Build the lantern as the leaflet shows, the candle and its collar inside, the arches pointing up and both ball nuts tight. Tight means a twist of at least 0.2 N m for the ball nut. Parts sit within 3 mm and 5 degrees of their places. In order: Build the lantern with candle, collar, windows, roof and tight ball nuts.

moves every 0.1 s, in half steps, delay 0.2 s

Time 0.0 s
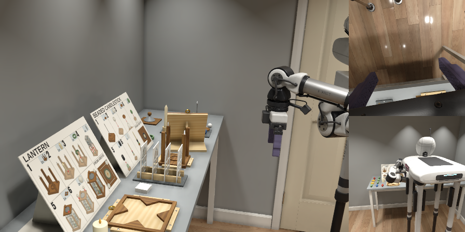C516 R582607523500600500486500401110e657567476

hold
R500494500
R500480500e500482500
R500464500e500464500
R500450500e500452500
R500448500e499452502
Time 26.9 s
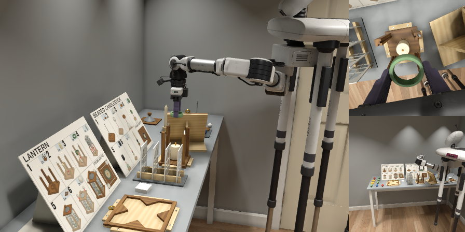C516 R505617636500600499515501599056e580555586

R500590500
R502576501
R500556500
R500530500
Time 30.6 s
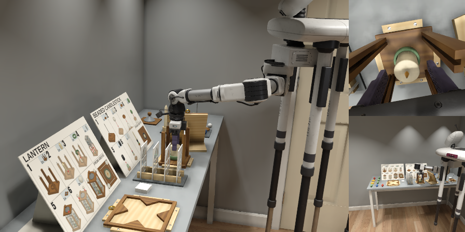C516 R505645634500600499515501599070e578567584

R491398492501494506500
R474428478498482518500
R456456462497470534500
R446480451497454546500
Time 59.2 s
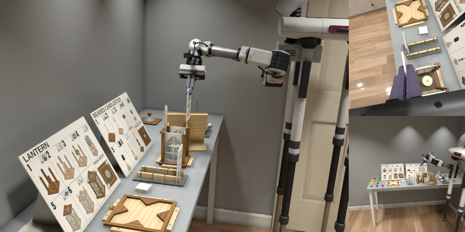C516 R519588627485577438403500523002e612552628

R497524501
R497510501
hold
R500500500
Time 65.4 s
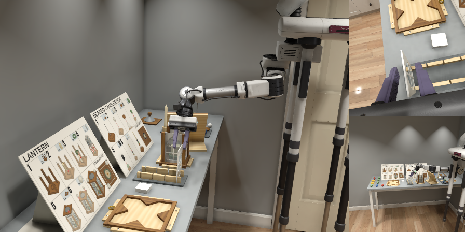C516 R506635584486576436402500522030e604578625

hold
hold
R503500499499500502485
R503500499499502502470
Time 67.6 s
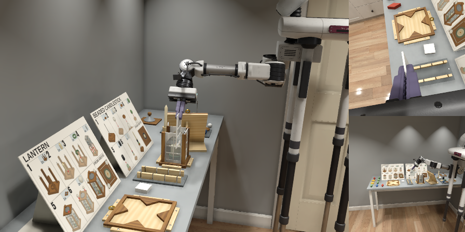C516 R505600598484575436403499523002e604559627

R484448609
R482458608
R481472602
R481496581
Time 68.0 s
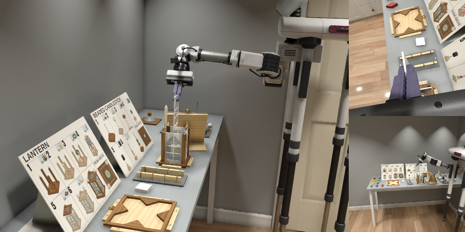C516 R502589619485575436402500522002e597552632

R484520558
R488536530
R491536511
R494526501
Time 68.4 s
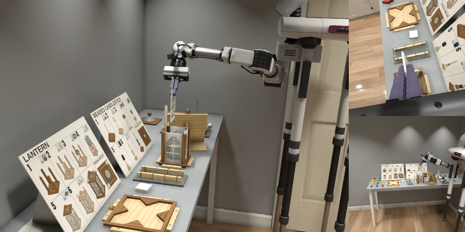C516 R499591632486575436402500522002e591552635

hold
hold
hold
R486506503
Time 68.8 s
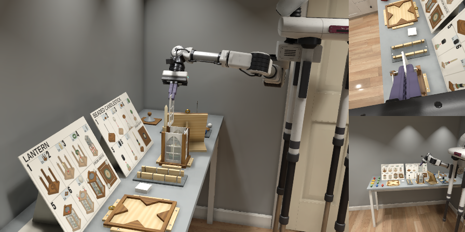C516 R498595632486575436402500522002e590554635

R472512506
R468520508
R477520506
R489514502
hold
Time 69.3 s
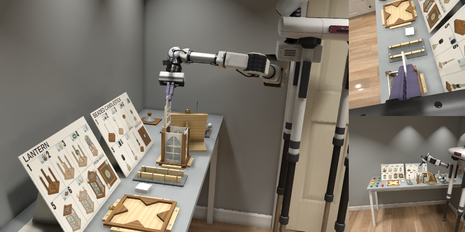C516 R493597634486575436402500522002e585555637

hold
hold
R501508498
R501514498
R501518498
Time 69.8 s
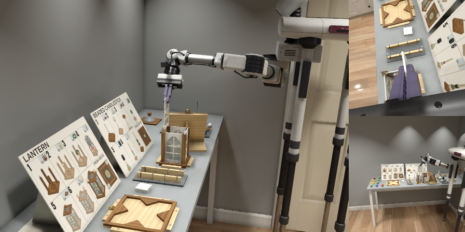C516 R492599634486575436402500522002e585556637

R500516500
hold
hold
hold
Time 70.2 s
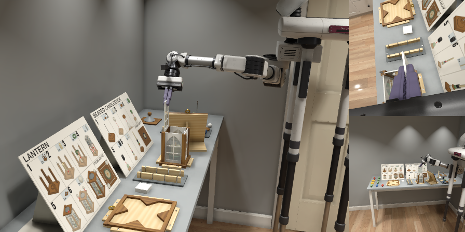C516 R492602634486575436402500522002e585558636

R500520500
R500542500
R499564502
R499572502
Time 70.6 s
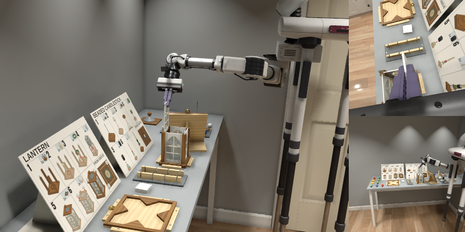C516 R492606634486575436402500522002e585559636

R499578502
R502578501
R502574501
R501570503
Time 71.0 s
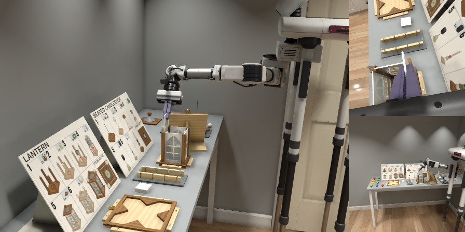C516 R492621634486575436402500522002e583567635

R499556502
R499540502
R500526500
R502520501
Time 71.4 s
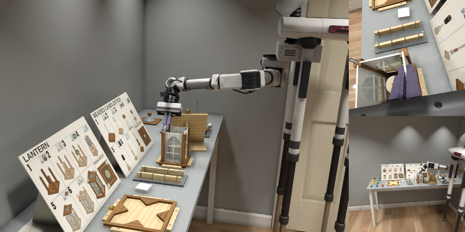C516 R492633634486575436402500522002e582573635

R500512500
hold
hold
R500502500500502500514
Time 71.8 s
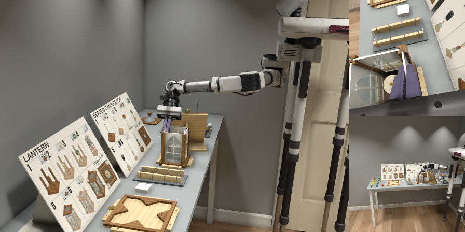C516 R492635634486575436402500522002e582574635

hold
hold
hold
hold
R500500500
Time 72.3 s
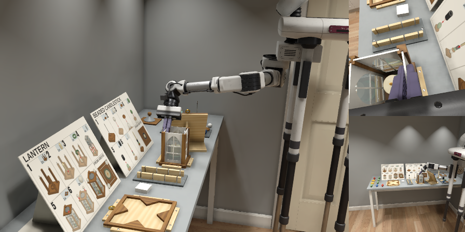C516 R492636634485575436403500522016e582574635

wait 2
R502476508
R502452518500500500530
R500426522
R496418524500504500500
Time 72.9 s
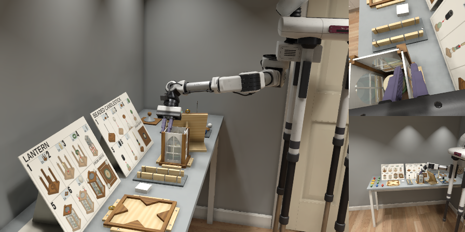C516 R492633635485575436403500523016e582572635

R480432542500512500500
R464456567500522500500
R447480597500530500500
R442496615500538500500
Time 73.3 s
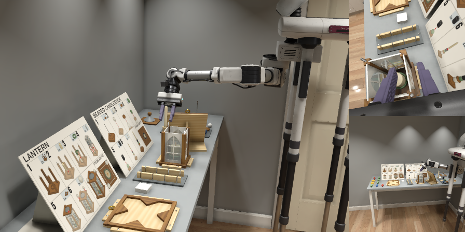C516 R490619642481575437404500528046e580565638

R443506628500542500500
R448510631500544500500
R453514634500546500500
R458516635500548500500
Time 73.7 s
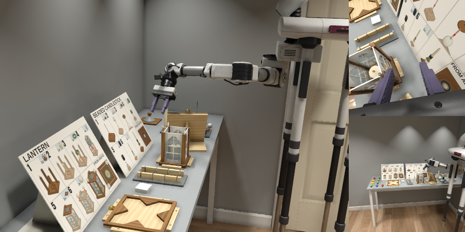C516 R479618666466575444415500552046e570565645

R462518635502550501500
R466518637502552501500
R472520639500552500500
R476520640500552500500
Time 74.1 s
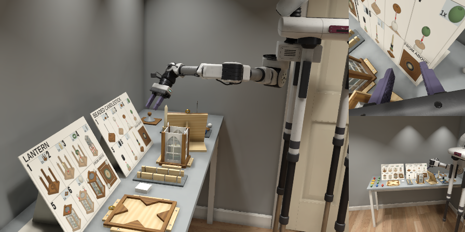C516 R471621693449575459437500578046e562567653

R479522639500552500500
R482522641502552501500
R487524642502552501500
R492524640502552501500
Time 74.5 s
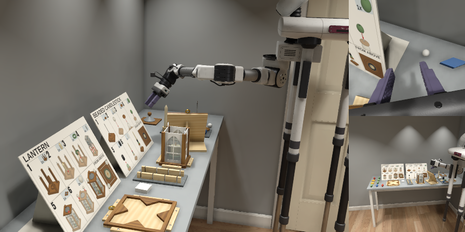C516 R466625722437575479469501595046e555571662

R498524639500550500500
R502526640500548500500
R508530639502544501500e471518560
R514534636502542501500
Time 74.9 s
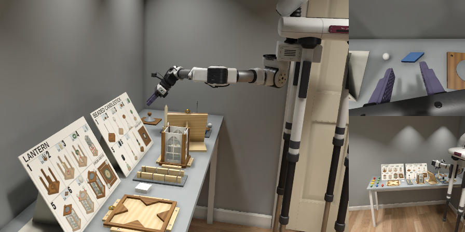C516 R465630751434575503505501600046e548575673

R519538625502538501500
R520542608500534500500
R518542576500524500500
R512536544500516500500
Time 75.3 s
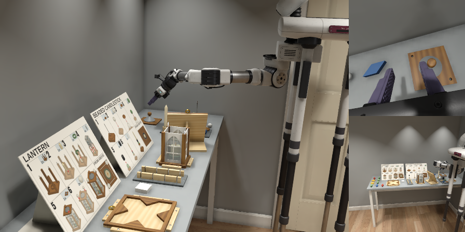C516 R468637777437575521532500595046e543580685

R506522516
R502508504
R500500500
hold
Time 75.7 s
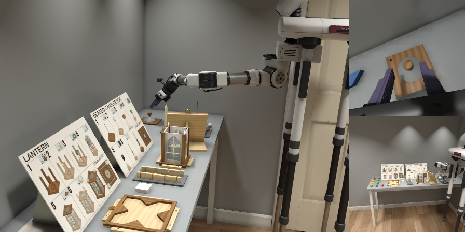C516 R471644785440575527542500591046e543583688

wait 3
R499500497
hold
R498500499
hold
hold
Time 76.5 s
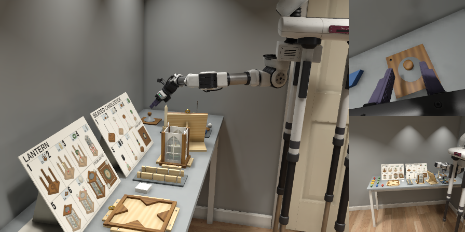C516 R471644785440575527542500591046e543584688

R494518501
R488540504
R480560509500502500500
R478564512
R476552511
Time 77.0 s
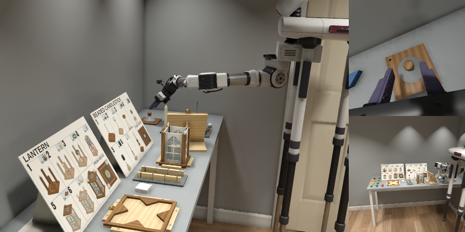C516 R469649786440575527542500591046e542588690

R480536509
R490518505
R496506502
hold
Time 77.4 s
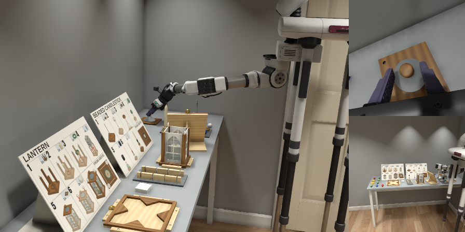C516 R464658788440575528542500591046e542593694

hold
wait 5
R501500503500500500471
hold
R500500500
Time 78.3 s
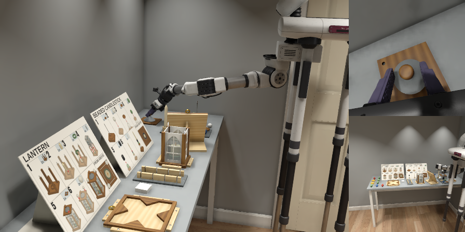C516 R464658788440575528542500591046e542593694

hold
hold
hold
hold
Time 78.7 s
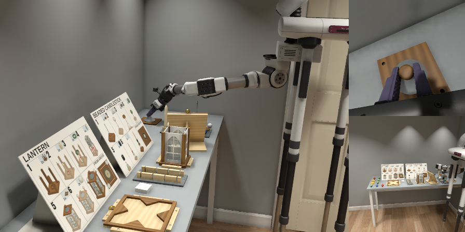C516 R464658788440575528542500591023e542593694

R500500500500500500492
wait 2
R500478500e497482501
R500452500e498464492
R498422492500498500500
R498408477500494500500
R494400451500488500500
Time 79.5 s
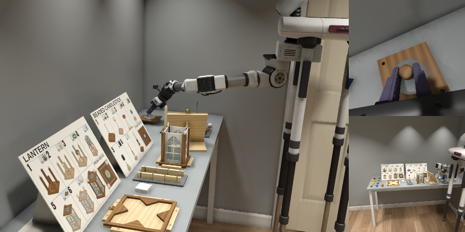C516 R464650788440575528542500591023e542587693

R495404423500482500500
R498416401500476500500
R504428388500468500500
R509442380501462498500e530456431
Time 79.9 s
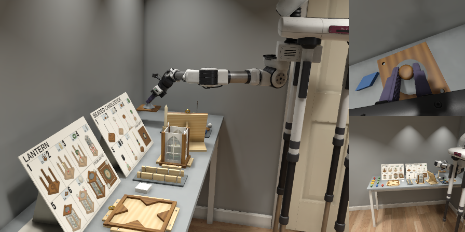C516 R464631774437575521531500595023e544577683

R515448374501456498500e532458435
R520456370500450500500e535462439
R526460369500448500500e535466446
R528464368500446500500e536464452
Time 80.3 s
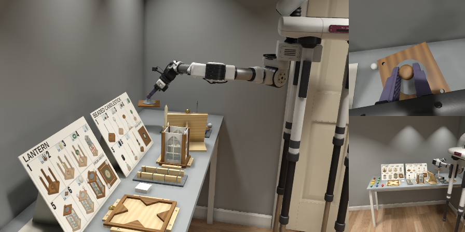C516 R466620749434575502502499600023e551568669

R534468367498442499500e536466456
R538470368498440499500
R544472369500442500500
R549474370500442500500
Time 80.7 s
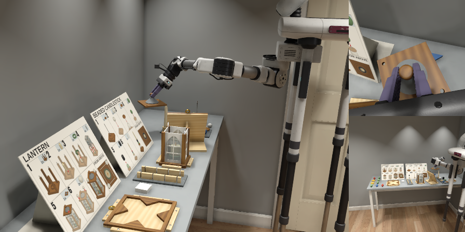C516 R473613722438575477464500593023e558562660

R553478370500442500500
R556480374498446499500
R559482376500448500500
R564482379500452500500
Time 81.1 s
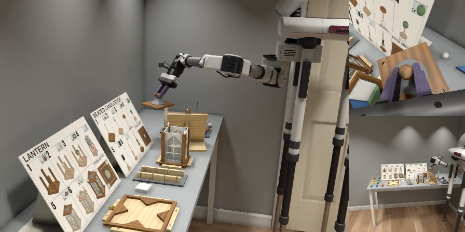C516 R483609696452575455431499573023e567558651

R568484380500456500500
R572486382498462499500
R575490389500470500500
R574496400500478500500
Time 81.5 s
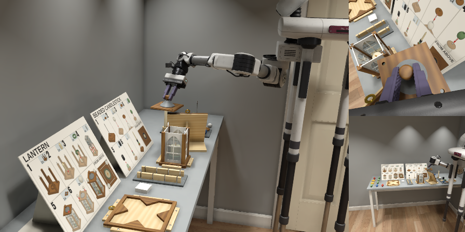C516 R497605672467575443413499549023e579555641

R570506414501484498500
R551516443
R532524469500496500500
R515518488
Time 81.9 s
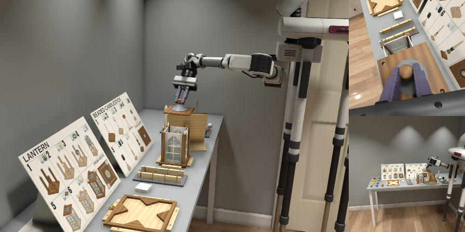C516 R510606655474576440408499539023e595555632

hold
R501500498
hold
R498500496
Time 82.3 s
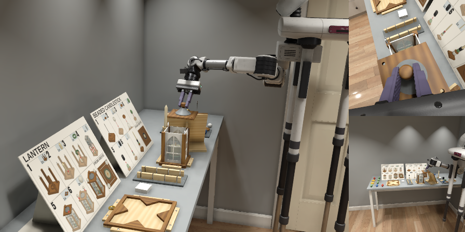C516 R512608653474575439407499538023e597556631

R492502483
R487504465498500499500
R482508450
R479508448
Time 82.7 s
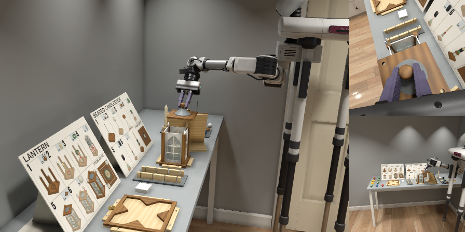C516 R510609650475575439407500538023e597557631

R478508445
R478510445
R481514449498500499500
R485520461
